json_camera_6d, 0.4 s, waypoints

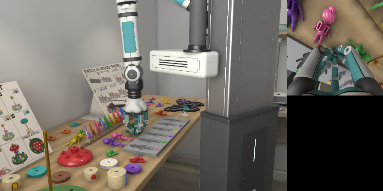R -35 153 1139, 2 98 21, 65 -17 74, 15, tips 0 -14 147, 14 -5 147, 8 12 147, -10 14 147, -11 -3 146. Base. Camera 407, -2 -98 -21
{"arm": {"position": [-0.035, 0.153, 1.139], "rotation": [-0.758, -0.126, 0.640, 0.652, -0.172, 0.738], "gripper": 0.015, "thumb": [0.000, -0.014, 0.147], "index": [0.014, -0.005, 0.147], "middle": [0.008, 0.012, 0.147], "ring": [-0.010, 0.014, 0.147], "little": [-0.011, -0.003, 0.146]}, "base": [0.000, 0.000, 0.000]}

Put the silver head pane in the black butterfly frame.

{"arm": {"position": [-0.026, 0.123, 1.153], "rotation": [-0.798, -0.114, 0.592, 0.603, -0.181, 0.777], "gripper": 0.000, "thumb": [0.000, 0.000, 0.138], "index": [-0.005, 0.002, 0.133], "middle": [-0.004, -0.005, 0.133], "ring": [0.003, -0.003, 0.134], "little": [0.006, 0.002, 0.134]}, "base": [0.000, 0.000, 0.000]}
